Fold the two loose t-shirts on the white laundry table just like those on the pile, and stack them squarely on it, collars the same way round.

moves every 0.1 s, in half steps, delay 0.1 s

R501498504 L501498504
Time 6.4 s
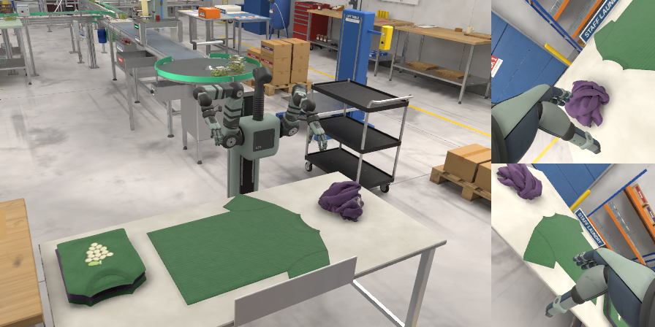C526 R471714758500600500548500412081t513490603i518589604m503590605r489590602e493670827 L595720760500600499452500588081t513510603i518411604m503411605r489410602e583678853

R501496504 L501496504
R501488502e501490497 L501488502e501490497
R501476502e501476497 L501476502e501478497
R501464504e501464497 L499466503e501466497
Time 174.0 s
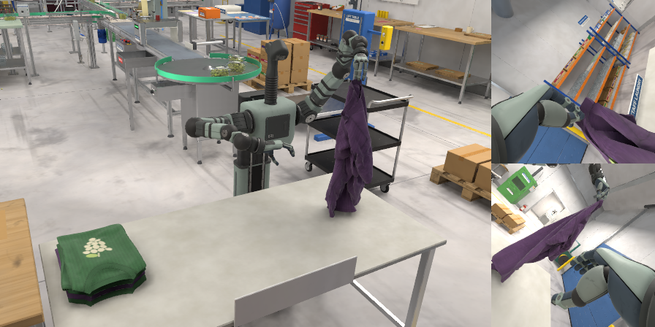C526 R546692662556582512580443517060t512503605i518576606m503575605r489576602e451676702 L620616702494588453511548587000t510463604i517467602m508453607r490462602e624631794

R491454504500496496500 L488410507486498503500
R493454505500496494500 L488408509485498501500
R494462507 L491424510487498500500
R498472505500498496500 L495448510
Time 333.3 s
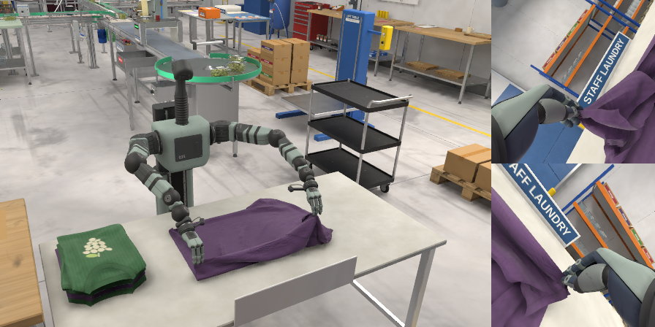C526 R465769589517593469545464418000t514534605i519544606m503538605r490538602e393702663 L580752650514583446496555583000t511455603i519453607m504469601r489462602e546711762

R489506521524500512500 L473526548519516499500
R490508519522500513500 L476530545518516497500
R490512514522500513500 L477536541520518497500
R493514511521500511500 L478538534520518497500
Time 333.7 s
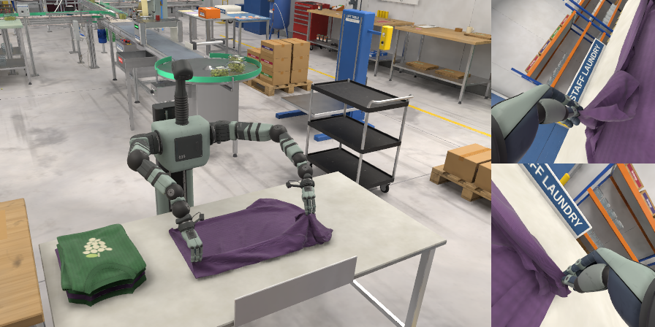C526 R463771594508599486547484413000t514535604i518544606m504538605r490538602e396699664 L575758661510590457507543590000t511455603i519453607m504469601r489462602e548707768

R496520506519500510500 L483546528520516497500
R501520502516500509500 L487548522516512496500
R502518499514500508500 L492542514512510498500
R499514498508500505500 L495532508508508499500
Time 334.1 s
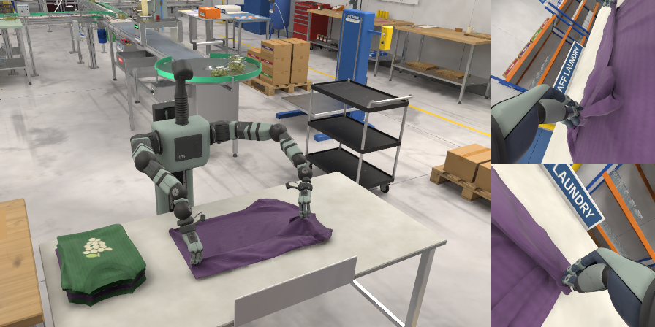C526 R462775595500600500548500412000t515535604i519544606m504538605r490538602e404702665 L572767667508594468519530594000t511455603i519453607m504469601r489462602e548707768

R498506501503500503500 L497516503
L496504501502500499500
R497498503
L496496501
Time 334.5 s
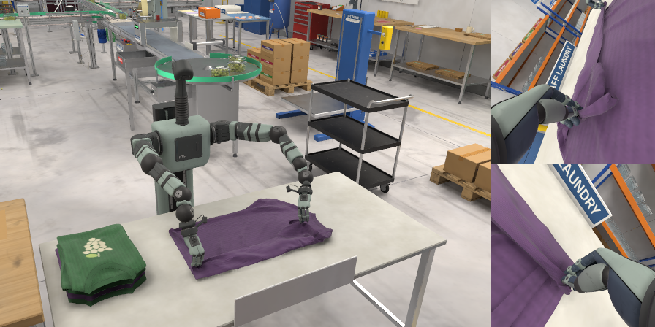C526 R463777595497600504548505412000t515535604i519544606m504538605r490538602e408705666 L572772668507596472522526594000t511455603i519454607m504469601r489462602e548708766

hold
hold
L498498501
hold
L498498501
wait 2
R492502507 L499500503500502500500
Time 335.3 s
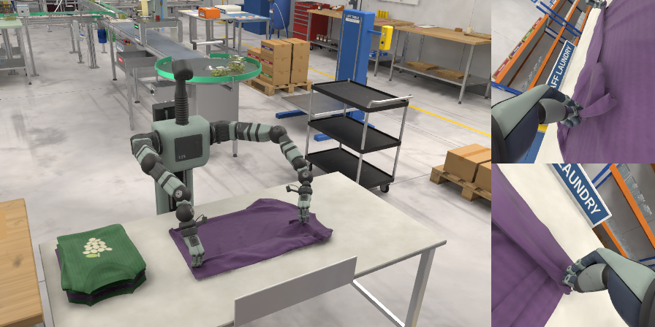C526 R463777595497600504548505412000t515535604i519544606m504538605r490538602e408705666 L572772668508596472522526594000t511454603i519454607m504469601r489462602e547708765

R490504514499500498500 L500504504500504500500
R489504517 L500508504500504500500
R489504517497500499500 L498508505500504500500
hold
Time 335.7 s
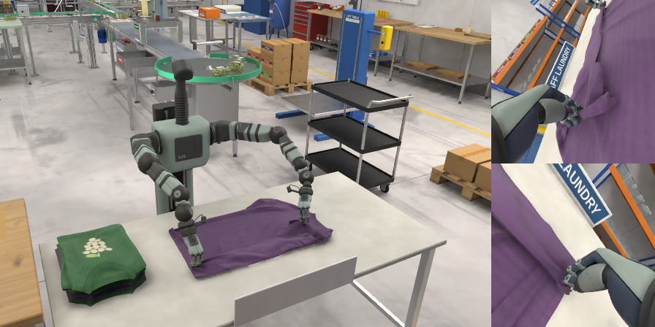C526 R462777597498600504548504412000t515535604i519544606m504538605r490538602e405703665 L572773668507596472524526594000t511454603i519454607m504469601r489462602e547709765

hold
hold
hold
hold
R497498503t502528484i497480490 L499498503500502500500t506476486i497520491r500499500
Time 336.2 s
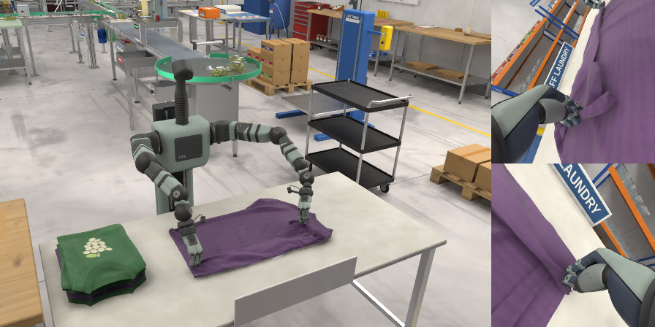C526 R461778598498600503548503412000t515535604i519544606m504538605r490538602e403703665 L572774668507596472525526593000t511454603i519454607m504469601r489462602e547709765

Rt501518491i498488495m500499498r499506501 L500498504502504499500t504486493i498513494m499494502r499494501
R495498504t499497498i499507500m500514500r499516501 L500498504502504499500t502508501i499497499m499484504r499484501
Rt498482501i499516500m500520501r499522500 L500498504502504499500t502526503i499487499m499472505r499477501
Rt498479501i499517499m500524502r500520500 L500498504502504499500t502531503i499485500m499474505r500484500
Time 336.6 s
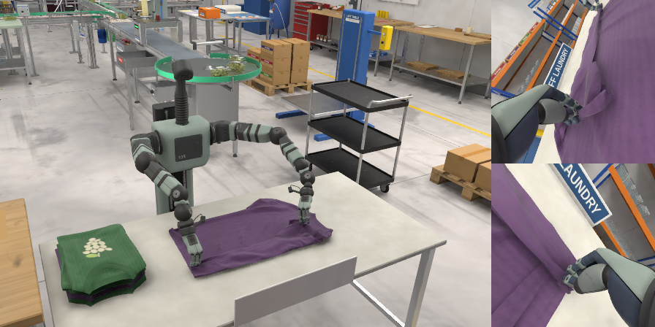C526 R461778598498600503548503412000t514535603i518548606m503544605r489547603e403702665 L573774669506596472527525593000t511453601i519452606m504465600r488453603e547709764

R497498503i500514499m500515500r501511499 L499498503502504499500t503535503i498482499m499478506r502492499
Rt500492500i500506499r501505500 L499498503502504499500t500522500i498491499m500486502r501495499
R497498503 L497500503502504499500t500507499i499497499r501496499
R497498503 L500498504501504497500t499500500i500501500
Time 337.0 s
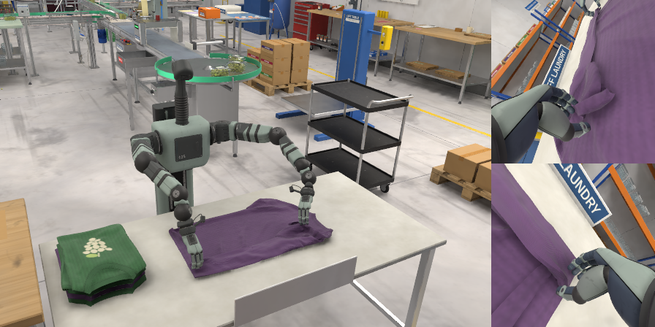C526 R461778598498600503548503412034t513516605i517563605m503563605r489562602e402702665 L573774669506596474530524592036t514486604i517435605m503440605r489439602e547709763

L500498504
R497498503 L499498503500502500500
Li500501500
R497498503
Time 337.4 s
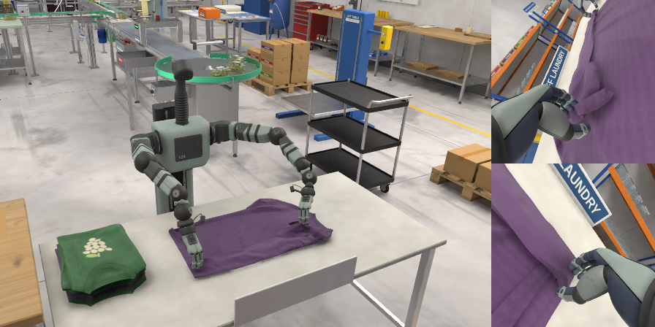C526 R461778598498600503548503412035t513515605i517563605m503563605r489563603e402702665 L573775670506596474532523592035t513485604i518437605m503438605r490437602e547709763

hold
R497496503 L497494503
R497488503 L500486504502502499500
R496476506 L502476506502506499500
R493460511 L500466504503512497500
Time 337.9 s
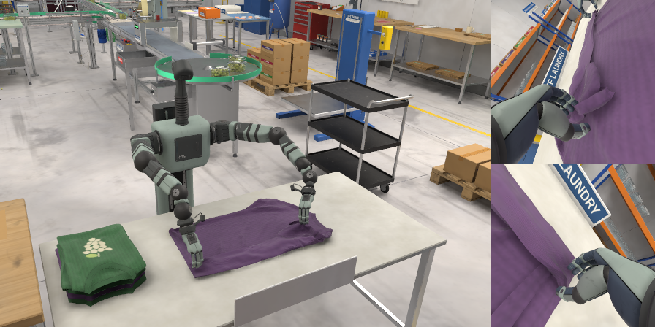C526 R461776599498600503548503412035t513515605i517563605m503563605r489563603e402701665 L574773670505597474533522592035t513484604i517437605m503438605r490437602e547709763

R487452518502500499500 L498460501503516497500
R482458530 L492464490503516497500
R479468540503500501500e466476500 L486472480502514495500
R475476546503500503500 L484480474500512496500
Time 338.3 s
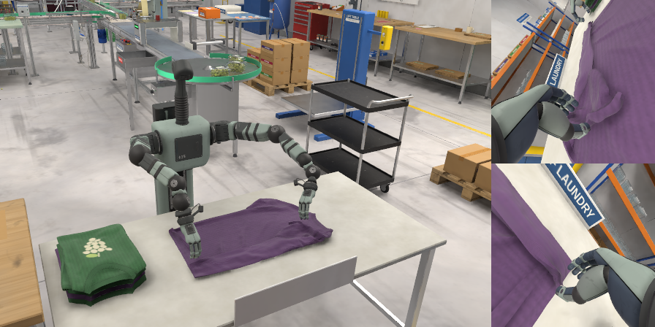C526 R458768603498600504548504412035t513515605i517563605m503563605r489563603e397694665 L573766669505597476543520588035t513484604i517437605m503438605r490437602e545705759

R475480546 L484484474500512496500
R480484537503500501500 L485488478500510496500
R483488530 L487492483501506497500
L493496492
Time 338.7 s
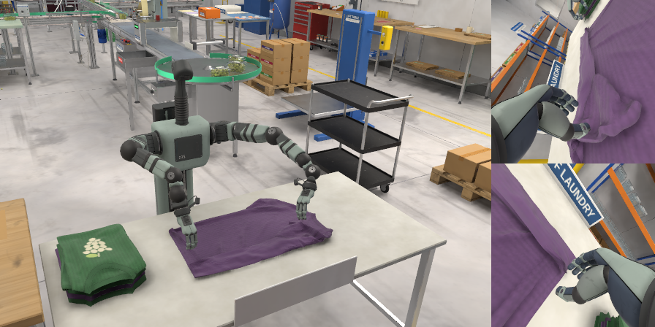C526 R454764612497600505548506412035t513515605i517563605m503563605r489563603e389689666 L570763663506597476551518584035t513484604i517437605m503438605r490437602e542705753

R496498506
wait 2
R499498503
hold
L498496505
R499498503
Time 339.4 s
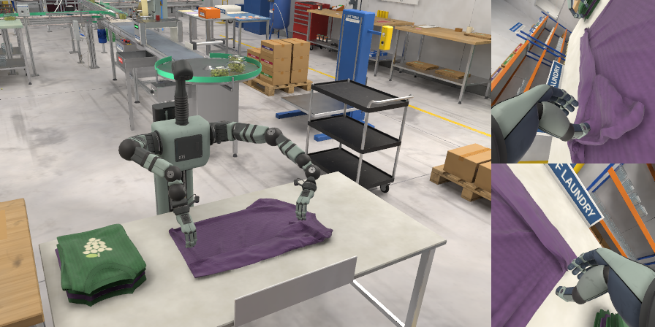C526 R453764613497600506548507412035t513515605i517563605m503563605r489563603e387688666 L570763662506597476551517584035t513484604i517437605m503438605r490437602e541705751

hold
hold
hold
R496498506 L498500494498494501500t500497500i500503500m500504500r500503500
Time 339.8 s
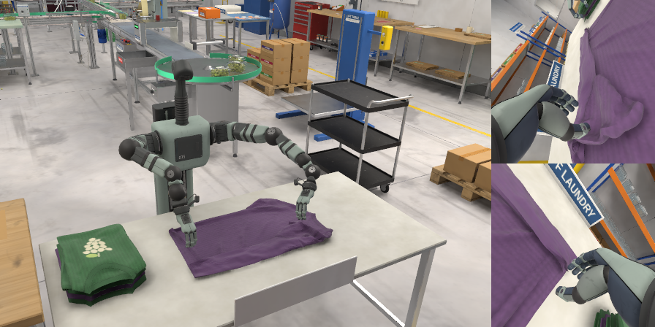C526 R453763613497600506548507412035t513515605i517563605m503563605r489563603e387688666 L570763663506597476551517584035t513484604i517437605m503438605r490437602e541705751

R493498511 L496504484494486502500t500496500i500504500m500505500r500505500
R489498517 L497508475491480504500t500496500i500504500m500505500
R487496522 L500508470489474506500t500496500i500504500m500505500r500505500
R485496523 L500510470489470506500t500497500i500504500m500504500r500505500
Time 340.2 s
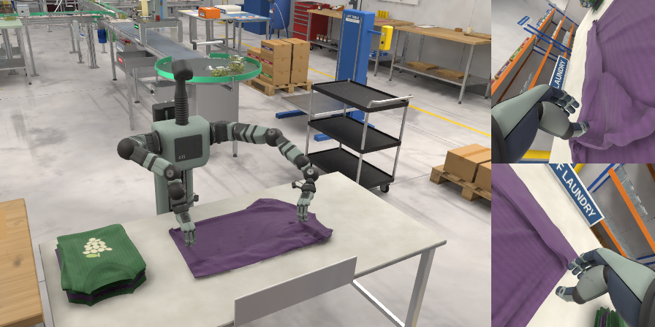C526 R452763615497600506548507412035t513515605i517563605m503563605r489563603e386688666 L570765659507596473541522588027t513481604i517441605m503442605r490442602e541706751

R487498522 L500510472489468506500t500497500i500504500m500503500
R488498524 L500512477489468506500t500496500i500504500
R486498525 L504512482487470505500i500502500
R483498528e493500498 L505518485487470505500t500494499i500503499m500502499e504530505
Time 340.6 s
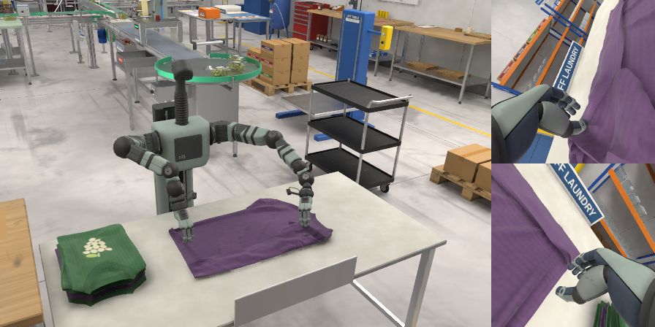C526 R450763620497600506548506412035t513515605i517563605m503563605r489563603e382686667 L571767652509594467519531593019t513477604i517446605m503446605r490446602e542709752

R480500533e479500501 L508522488489470504500t499500500i500501500m500501500e501534504
R481498535 L512526493491470504500t500499500
R478498538 L519528499490470502500t500493498i500504499m500502499
R477498541 L522522507490476502500t500499500i501500500m500500499
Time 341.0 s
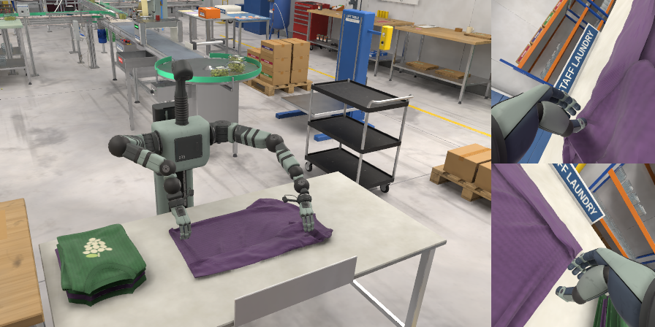C526 R446763627497600506548506412035t513515605i517563605m503563605r489563603e377685668 L574772650513592462497538592015t513475604i517447605m503447605r490446602e543715754

R478500543 L525516514492482501500t500501500i500499500m500499500
R479500540 L532506522496490501500t500504501i500497501
R478502538 L538504528
R479502536 L540502532
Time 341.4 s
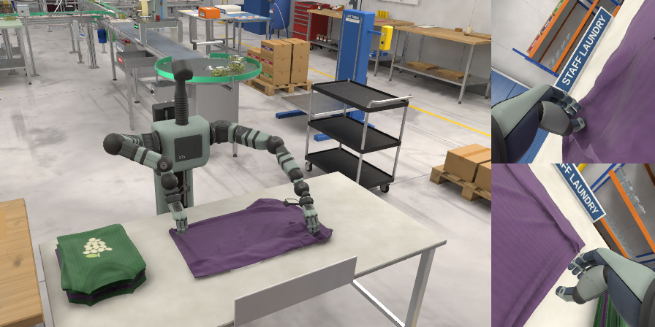C526 R442763635497600506548506412035t513515605i517563605m503563605r489563603e371684669 L581775653517590460486542590015t513474604i518447605m503447605r490446602e544719756

R481502535 L538504533
R481502535 L538504533
R482502537 L539506535
R481504539 L535506536
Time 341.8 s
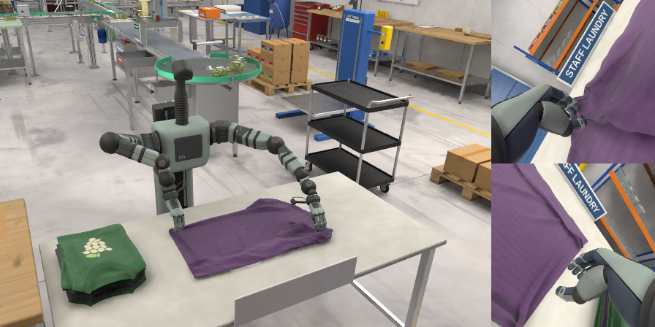C526 R438764642497600506548507412035t513515605i517563605m503563605r489563603e367683670 L589777659517590460486542590016t513475604i518446605m503446605r490446602e545720758

R481506541e485508499 L530502536
R480506544e485508499 L520490535503500503500
R478508544e488502502 L511478536508502504500
R481506539 L502464533508502505500
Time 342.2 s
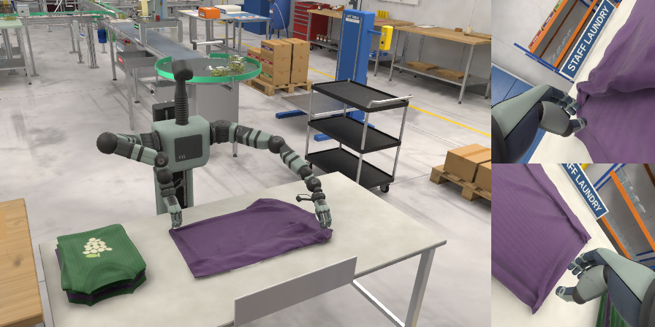C526 R434765651497600506548507412035t513515605i517563605m503563605r489563603e364684671 L595776666515591462486541590016t513475604i518446605m503446605r490446602e546720761

R482506532 L496460529508502505500
R486504525 L493462522508500504500
R489504517 L493474515
R495502508 L495484508
